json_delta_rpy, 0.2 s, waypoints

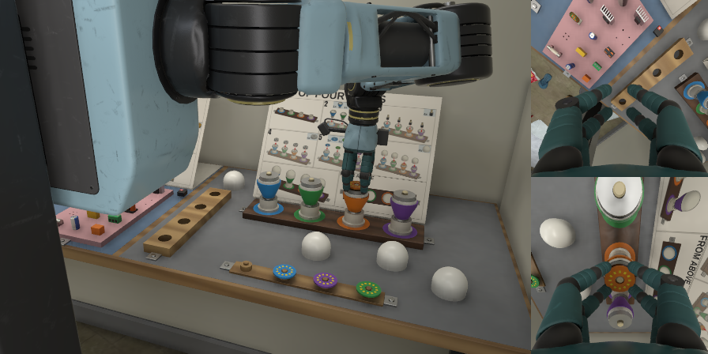R 539 -289 111, -1 0 -100, 100 0 -1, 21, tips 18 -18 131, 19 19 131, -19 20 130, -19 -19 130. L 398 148 202, 1 0 -100, 70 -71 0, 19, tips 19 18 131, 19 -18 131, -19 -18 131, -19 18 131. Base. Camera -332 -390 469, 87 31 -38, 34 -94 1

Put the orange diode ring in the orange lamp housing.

{"right": {"position": {"x": 0.0, "y": -0.2, "z": -0.8}, "grip": 0.20, "thumb": {"thumb_x": 0.0, "thumb_y": -2.0, "thumb_z": 0.0}, "index": {"index_x": 0.0, "index_y": 2.0, "index_z": 0.0}, "middle": {"middle_x": 0.0, "middle_y": 2.0, "middle_z": 0.0}, "ring": {"ring_x": 0.0, "ring_y": -2.0, "ring_z": 0.0}}, "left": {"position": {"x": 0.2, "y": -0.1, "z": 0.0}, "index": {"index_x": 0.0, "index_y": 0.2, "index_z": -0.1}, "middle": {"middle_x": 0.0, "middle_y": -0.3, "middle_z": -0.6}, "ring": {"ring_x": 0.0, "ring_y": 0.1, "ring_z": 0.0}}, "base": {"forward": 0.1, "left": 0.1, "turn_left": 0.0}}
